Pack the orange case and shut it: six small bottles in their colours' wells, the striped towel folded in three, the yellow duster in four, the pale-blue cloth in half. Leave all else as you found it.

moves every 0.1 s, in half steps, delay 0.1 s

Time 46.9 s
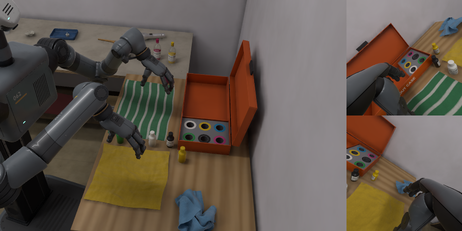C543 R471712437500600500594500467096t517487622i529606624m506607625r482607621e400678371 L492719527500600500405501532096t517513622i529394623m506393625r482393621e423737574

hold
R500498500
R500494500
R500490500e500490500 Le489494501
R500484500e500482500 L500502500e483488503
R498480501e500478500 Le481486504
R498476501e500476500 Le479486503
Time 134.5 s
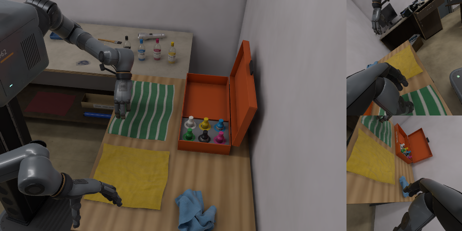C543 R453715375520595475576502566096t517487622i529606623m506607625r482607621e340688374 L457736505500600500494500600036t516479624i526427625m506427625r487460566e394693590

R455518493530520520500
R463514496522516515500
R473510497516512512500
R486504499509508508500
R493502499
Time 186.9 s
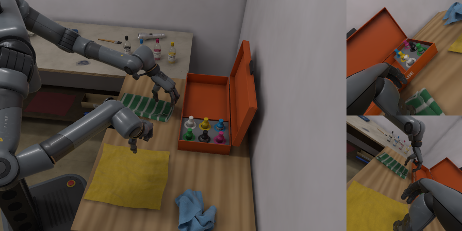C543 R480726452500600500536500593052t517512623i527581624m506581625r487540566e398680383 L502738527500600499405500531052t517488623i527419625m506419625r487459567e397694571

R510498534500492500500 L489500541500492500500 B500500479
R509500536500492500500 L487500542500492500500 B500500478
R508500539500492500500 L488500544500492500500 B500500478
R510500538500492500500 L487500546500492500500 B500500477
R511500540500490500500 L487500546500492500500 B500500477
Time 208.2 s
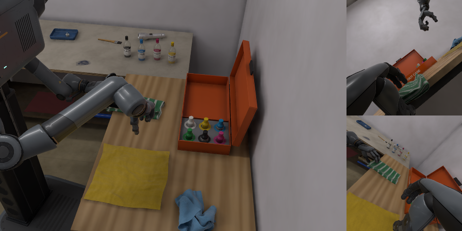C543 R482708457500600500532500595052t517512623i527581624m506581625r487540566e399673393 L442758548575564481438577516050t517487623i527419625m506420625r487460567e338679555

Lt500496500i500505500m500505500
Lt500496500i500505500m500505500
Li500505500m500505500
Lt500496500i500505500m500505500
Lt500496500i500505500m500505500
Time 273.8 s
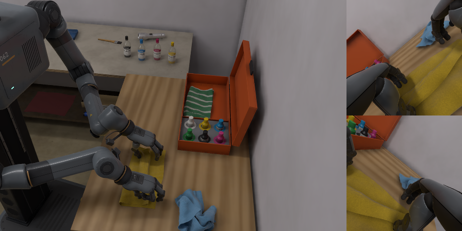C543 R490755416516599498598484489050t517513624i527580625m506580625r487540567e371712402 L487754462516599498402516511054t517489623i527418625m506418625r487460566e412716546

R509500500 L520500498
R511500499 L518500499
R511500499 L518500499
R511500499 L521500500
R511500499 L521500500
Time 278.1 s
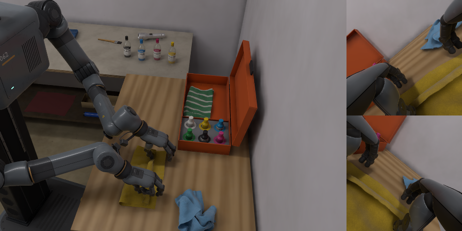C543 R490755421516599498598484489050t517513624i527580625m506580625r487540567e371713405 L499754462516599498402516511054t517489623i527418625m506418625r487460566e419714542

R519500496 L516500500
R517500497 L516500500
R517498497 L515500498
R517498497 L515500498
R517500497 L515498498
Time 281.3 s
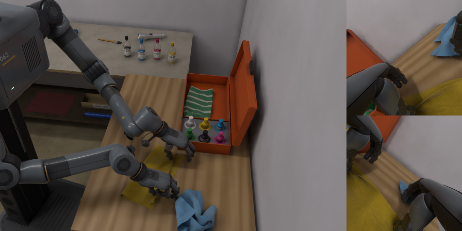C543 R502755419516599498598484489050t517513624i527580625m506580625r487540567e383710406 L518752460516599499402516511054t517488623i527418625m506418625r487460566e430708535

R489474501 L506478499
R491476500e495496487 L506478499
R494480501 L506482499
R496484500 L504488500
L503494501
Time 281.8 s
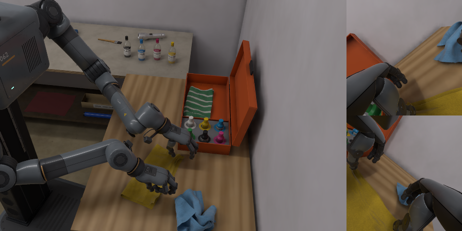C543 R500749419516599498598484489050t517513624i527580625m506580625r487540567e381710404 L520747459516599498402516512054t517488623i527418625m506418625r487460566e432707534

hold
hold
hold
R500500504499492503500
R499500507498484504500
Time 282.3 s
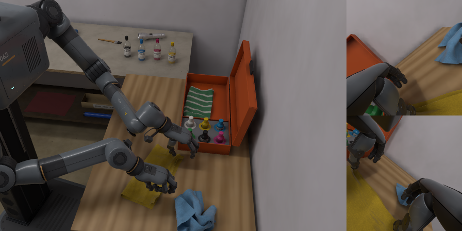C543 R500748419516599498598484488050t517513624i527580625m506580625r487540567e381710403 L521746459516599499402516511054t517488623i527418625m506418625r487460566e432707534

R499500510498476505500
R500500512498470505500
R501500513497468506500
R498502513498468508500
R498500513498466508500
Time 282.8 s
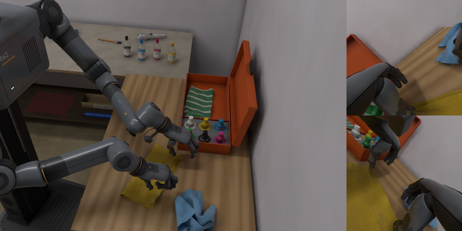C543 R500748422510599499598490514050t517513624i527580625m506580625r487540567e384706398 L521746459516599499402516511054t517488623i527418625m506418625r487460566e432707534

R499500514498466508500
R501500513499466507500
R499500514499466507500
R499500514498468508500
R499502514498468508500
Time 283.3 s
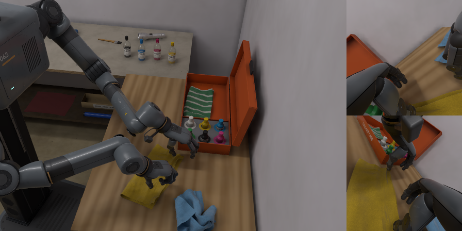C543 R499749426504600500591497542050t517513624i527580625m506580625r487540567e390699392 L521746459516599499402516511054t517488623i527418625m506418625r487460566e432707534

R499502514497466506500
R500502512497466506500
R499504514497466506500
R498506517497466506500
R498508517494468506500
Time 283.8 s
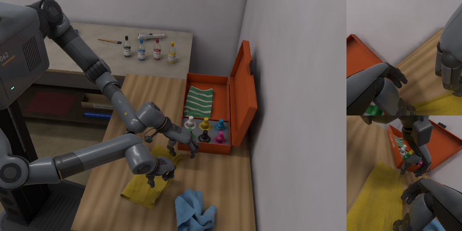C543 R499750430497600496571505570050t517513624i527580625m506580625r487540567e398693392 L521746459516599499402516511054t517488623i527418625m506418625r487460566e432707534

R500510516493468504500
R499512514495472503500
R497514511498480504500
R498514505499488503500
R500510500 L499500498
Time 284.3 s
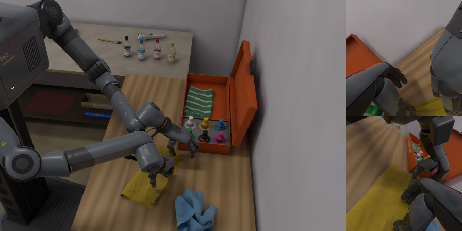C543 R499753433495599491551510585050t517513624i527580625m506580625r487540567e405689396 L521746459516599499402516511054t517488623i527418625m506418625r487460566e432707534

R499506498
hold
R500500500
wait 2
R501502502 L499500503
R501504502
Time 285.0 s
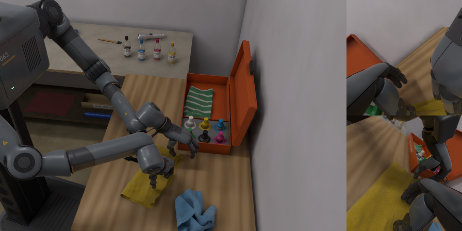C543 R499754433495599491550510586050t517513624i527580625m506580625r487540567e406689397 L521746459516599498402516511054t517488623i527418625m506418625r487460566e432707534

R500506500
R498506501
R498506501
R500506500
hold
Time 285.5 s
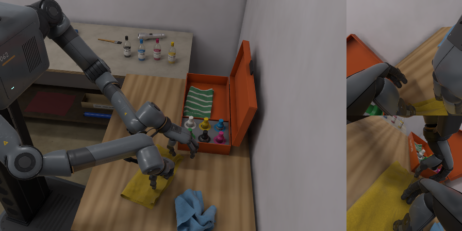C543 R499756433495599491550510586050t517513624i527580625m506580625r487540567e406690398 L521746460516599499402516511054t517488623i527418625m506418625r487460566e432707534

hold
hold
R500500500
R500502500
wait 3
R498502501
hold
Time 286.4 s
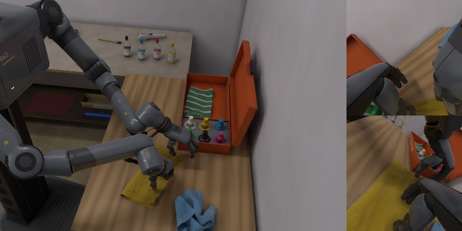C543 R499756433495599491550510586050t517513624i527580625m506580625r487540567e407690398 L521746460516599499402516511054t517488623i527418625m506418625r487460566e432707534

R500502500
Rm500501500
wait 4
R500502500
R500504500
hold
Rm500502501
L502500499
hold
hold
L501498502
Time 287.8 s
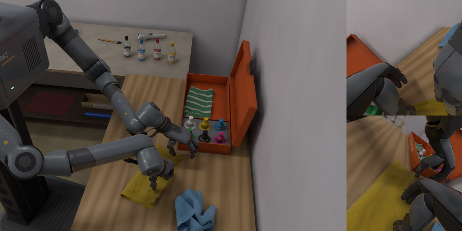C543 R499757433495600492550510586050t517513624i527580625m506579624r487540567e406690399 L521746459516599499402516511054t517488623i527418625m506418625r487460566e432707534

L502494503
Rm500503501 L504492507
L504490507
L503488510
L503488510
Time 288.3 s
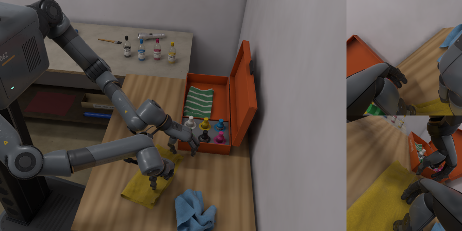C543 R499757433495600492550510586050t517513624i527580625m506579624r487540567e406690398 L521744461516599498402516511054t517488623i527418625m506418625r487460566e432706535

L505490509
L504488507
Rm500503501 L504488507e506496510
L505490509
L506490506
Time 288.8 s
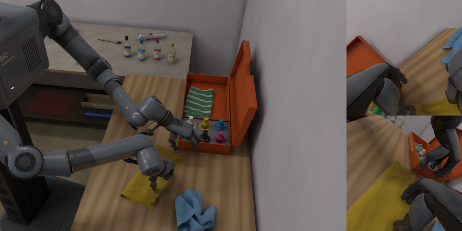C543 R499757433495600492550510586050t517513624i527580625m506580625r487540567e406690398 L522741463516599499402516511054t517488623i527418625m506418625r487460566e433706537

L502494503
Rm500504501 L501496502
L501500502
hold
hold
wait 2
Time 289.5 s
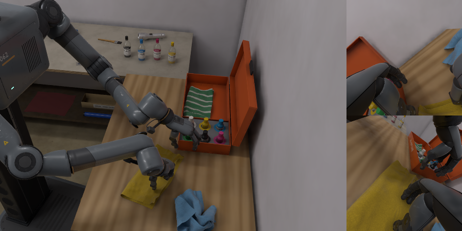C543 R499757433495600492551510586051t517513624i527580625m506580625r487540567e406690398 L523740464516599499402516511054t517488623i527418625m506418625r487460566e434706538

hold
L502502499
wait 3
R500496500 L496500498500508500500
R500488500 L494500497500516500500
R499478498 L492502498501522502500
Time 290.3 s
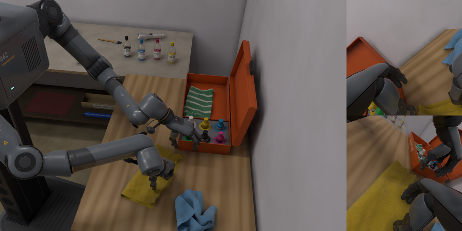C543 R499756433495600492550510586051t517513624i527580625m506581625r487540567e406690398 L522740464516599498402516514054t517488623i527418625m506418625r487460566e434706538

R502468495m500498499 L489500497502530503500
R508462477502502499500m500497499 L486500492500534504500
R514458460505504497500 L486500492500534504500
R515462450505504497500 L487500494502532503500
R517462444505504497500 L489500493502532503500
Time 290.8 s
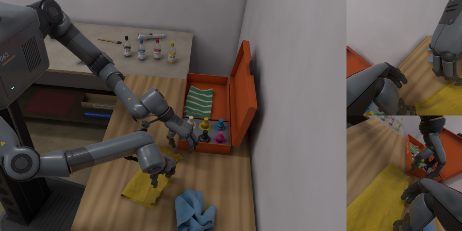C543 R500748429496600493552508585051t517513624i527580625m506581625r487540567e406687395 L519741462512599496409513540054t517488623i527418625m506418625r487460566e435704544

R519462443507504496500 L489502493500534504500
R519462445507504496500 L487502494499534503500
R519466445505504497500 L485502495499532503500
R522466446504504495500 L486502492502532503500e520476519
R524468445502504496500 L483502487502534503500
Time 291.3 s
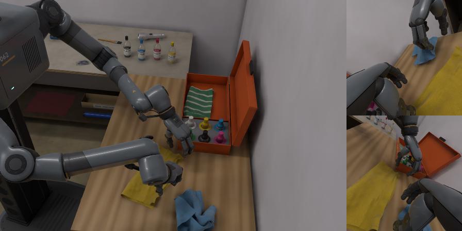C543 R505738414499600499555502583051t517513624i527580625m506580625r487540567e407682391 L515741460508600494426510566054t517488623i527418625m506418625r487460566e438701550

R528472445500506500500 L482504485501534502500
R532474447500506500500 L480504486500532500500
R533474449500506500500 L480504486501532502500
R527478455498506501500 L483504487501528502500
R524482461 L488504486503524501500
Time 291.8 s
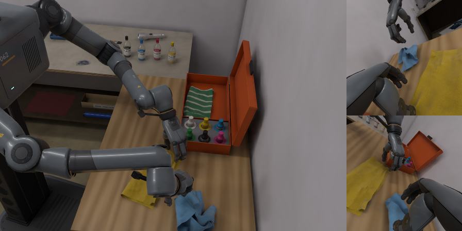C543 R513730399500600501559499581051t517513624i527580625m506580625r487540567e415673393 L510743456505600494450507586054t517488623i527418625m506418625r487460566e443695552

R519486469500504500500 L486504487503522501500
R511490480e533444539 L485504486500526500500
R502496492e512474516 L482506485500528500500
L487502489501520502500
Re494504494 L494498494
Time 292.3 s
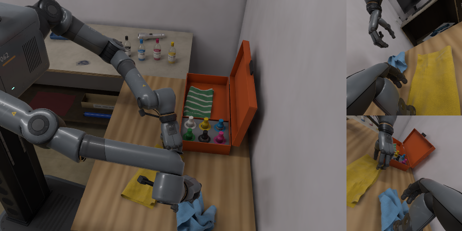C543 R517726392500600500562500579051t517513624i527580625m506580625r487540567e424660402 L506744453503600495472506596054t517488623i527418625m506418625r487460566e446692550

L499500498
R499500498
hold
hold
R501500502
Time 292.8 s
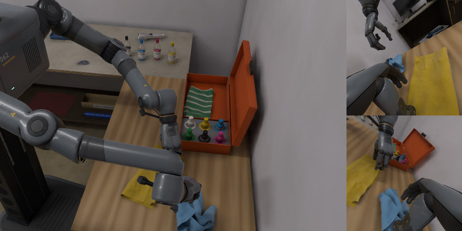C543 R517727392500600500562500579051t517513624i527580625m506580625r487540567e424660402 L505744452502600495475505597054t517488623i527418625m506418625r487460566e447692550

L497500499500504500500
R500500500 L494502497500510500500
L492506493500516500500
L486508487502524499500
L482508485503530501500
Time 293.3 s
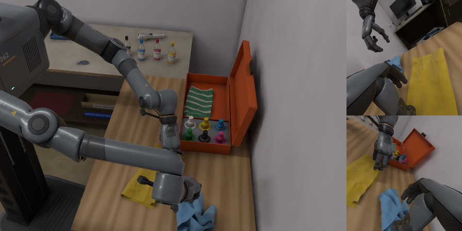C543 R517727392500600500562500579051t517513624i527580625m506580625r487540567e425660402 L504745451502600495482505598054t517488623i527418625m506418625r487460566e448691549

L482508485503530501500
R499500498e492504493 L481510483503530501500
R500500500e496500498 L480510486501530502500
Re496502498 L482508485501532502500
Re499498503 L483510487502530499500
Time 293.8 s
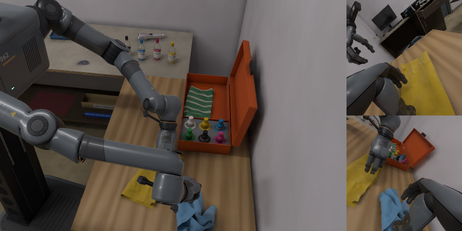C543 R517727392500600500562500579051t517513624i527580625m506580625r487540567e424660402 L499747447500600497510503599054t517488623i527418625m506418625r487460566e450689542

L483514487502530499500
L479520484501530502500
L480520486501526502500
L485516490502520499500
L490512494502514499500
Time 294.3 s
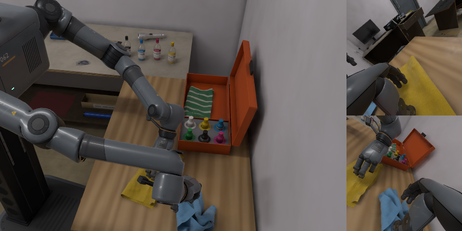C543 R517727392500600500562500579051t517513624i527580625m506580625r487540567e424660402 L495751444499600498536502593054t517488623i527418625m506418625r487460566e452688533

L495506498500506500500
hold
hold
hold
L502502499
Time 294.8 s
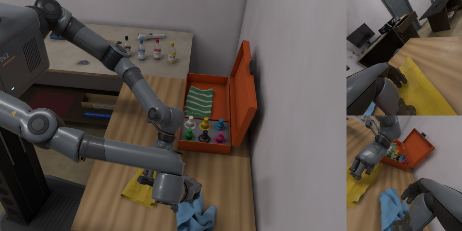C543 R517727392500600500562500579051t517513624i527580625m506580625r487540567e424660402 L493753443499600498543502590054t517488623i527418625m506418625r487460566e452687531

L502506499
L500508500
L498510501
L498510501
L500508500e501496497
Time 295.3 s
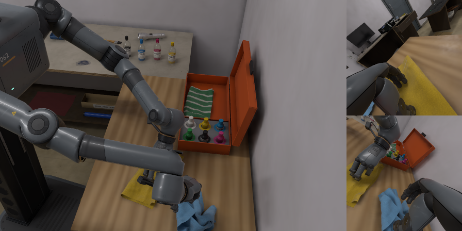C543 R517727392500600500562500579051t517513624i527580625m506580625r487540567e424660402 L493755443499600498543502590054t517488623i527418625m506418625r487460566e451688530

Re498502501 Le501492497
hold
hold
hold
Re492506491
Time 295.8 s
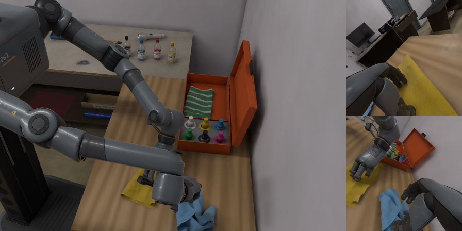C543 R517727392500600500562500579051t517513624i527580625m506580625r487540567e425660403 L493756443499600498543502590054t517488623i527418625m506418625r487460566e452687530

Re492506491
Re499498503
R500500500
Re496500498 L500502500
hold
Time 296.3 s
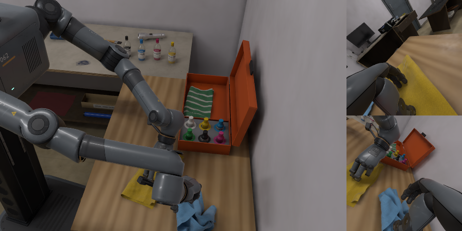C543 R517727392500600500562500579051t517513624i527580625m506580625r487540567e424660402 L493756443500600498543502590054t517488623i527418625m506418625r487460566e452687530

hold
L500502500t500501500
hold
hold
hold
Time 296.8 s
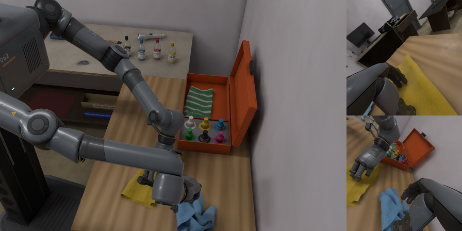C543 R517727392500600500562500579051t517513624i527580625m506580625r487540567e424660402 L493756443500600499543502590054t517488623i527418625m506418625r487460566e452688530

L500504500
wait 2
Lt500497501i500503500m500503500
Lt500495500i500505500m500505500
Lm500505500
Li500505500m500505500
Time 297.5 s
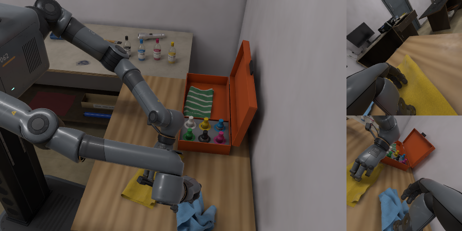C543 R517727392500600500562500579051t517513624i527580625m506580625r487540567e424660402 L493756443500600499543501590052t517488624i527419625m506420625r487460566e452688530

Lt500495500i499505500m500505500
Li499506500m500505500
Lt500495500i499506500m500505500
Lt500495500i499506500m500505500
Lt500495500i499506500m500505500
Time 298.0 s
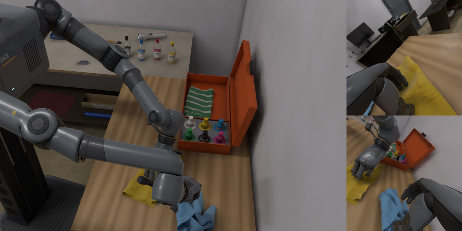C543 R517727392500600500562500579051t517513624i527580625m506580625r487540567e424660402 L493756443500600499543501590039t517484624i526428625m506428625r487460566e452688530

Lt500495500i499507500m500505500
Lt500495500i499507500m500505500
Lt500495500i499507500m500505500
Lt500494500i499507499m500505500
Lt500494500i499508499m500505500
